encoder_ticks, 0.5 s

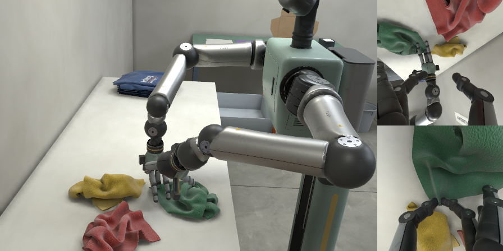R joints 90 1 -115 79 -65 4 57, 514 34 834, 1 0 -100, -39 92 0, 1, tips 0 -12 144, 23 87 141, 0 7 146, -23 85 142. L joints 102 91 -109 125 -38 17 -41, 480 264 1032, 38 -67 -64, 92 28 26, 50, tips 0 34 145, 23 -103 129, 0 -33 146, -23 -101 131. Torso joints 758. Base. Camera 417 1241 1625, -1 -91 -41, -100 -1 5
3073,2055,742,2951,1303,2092,2694,1,0,-12,144,23,87,141,0,7,146,-23,85,142,3204,3085,812,3473,1612,2238,1583,50,0,34,145,23,-103,129,0,-33,146,-23,-101,131,758,0,0,2048

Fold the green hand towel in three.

3132,2108,790,3055,1264,2084,2736,0,0,14,130,23,82,144,0,-30,120,-23,82,144,3204,3085,811,3473,1612,2238,1583,50,0,34,145,23,-103,129,0,-33,146,-23,-103,128,758,0,0,2048
